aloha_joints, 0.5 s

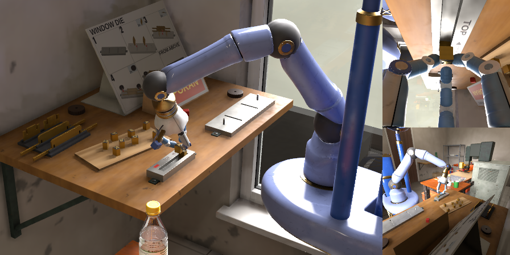R joints -68 31 -20 88 -14 81 70, 382 282 66, 11 -49 -86, 94 -23 25, 14, tips 0 -18 147, 15 9 147, -8 5 144. Torso joints 366. Base. Camera -629 1480 911, 56 -69 -45, -77 -64 2
[-1.195, 0.533, -0.354, 1.545, -0.243, 1.419, 1.229, 0.10, 0.000, -0.018, 0.147, 0.015, 0.009, 0.147, -0.008, 0.005, 0.144, 0.366, 0.000, 0.000, 0.000]

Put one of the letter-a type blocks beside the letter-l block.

[-1.177, 0.530, -0.351, 1.581, -0.225, 1.379, 1.222, 0.00, 0.000, -0.014, 0.145, 0.011, 0.002, 0.144, -0.008, 0.005, 0.144, 0.366, 0.000, 0.000, 0.000]
